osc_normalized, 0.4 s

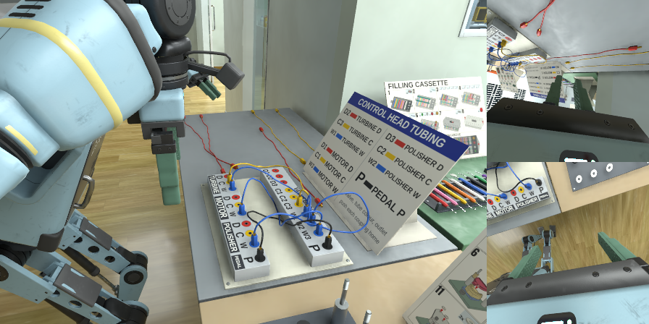R 299 -383 311, 0 0 -100, 0 -100 0, 110. L 426 351 208, 62 -44 -65, 58 81 0, 23. Base. Camera 328 -771 525, 16 87 -47, 98 -18 1

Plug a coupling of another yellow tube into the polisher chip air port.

[0.000, 0.000, 0.000, 0.000, 0.000, 0.000, -1.00, 0.000, 0.000, 0.000, 0.000, 0.000, 0.000, 0.57, 0.045, 0.258, -0.303]
